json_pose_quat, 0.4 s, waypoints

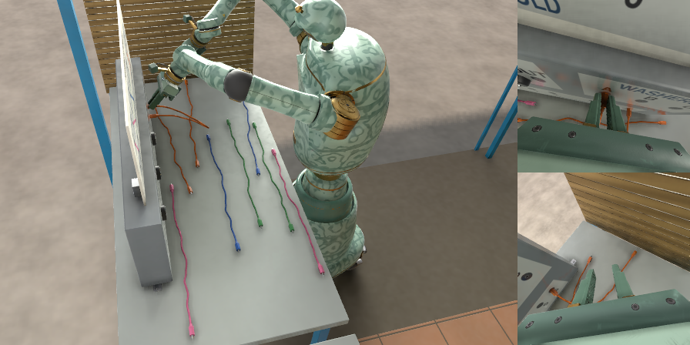R 575 -268 233, 52 -37 -77, -58 -82 0, 31. L 670 -5 205, 63 11 -77, 18 -98 0, 12. Base. Camera 418 1274 1157, -7 -70 -71, -100 7 3
{"right": {"position": [0.575, -0.268, 0.233], "rotation": [0.104, 0.896, -0.284, 0.325], "gripper": 0.031}, "left": {"position": [0.670, -0.005, 0.205], "rotation": [0.030, -0.937, -0.084, -0.337], "gripper": 0.012}, "base": [0.000, 0.000, 0.000]}

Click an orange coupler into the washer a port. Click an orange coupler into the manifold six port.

{"right": {"position": [0.573, -0.268, 0.234]}, "left": {"position": [0.669, -0.005, 0.205], "rotation": [0.031, -0.937, -0.088, -0.337], "gripper": 0.027}, "base": [-0.001, 0.000, 0.000]}
